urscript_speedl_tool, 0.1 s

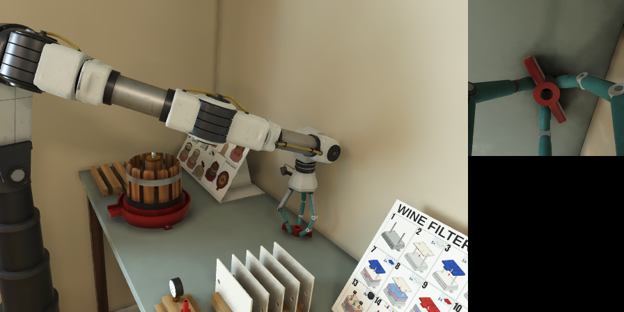R 233 658 1061, 0 100 0, 99 0 16, 26, tips 0 -19 198, 17 10 200, -18 9 199. Base. Camera 674, 2 37 93, 100 -6 0

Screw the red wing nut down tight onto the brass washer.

speedl(in_tool([0.006, -0.015, -0.158, 0.00, 0.00, 0.00]), a=5)
rq_move(239)
set_thumb([0.000, 0.000, 0.000])
set_index([0.000, 0.000, 0.000])
set_middle([0.000, 0.000, 0.000])
set_base([0.000, 0.000, 0.00])
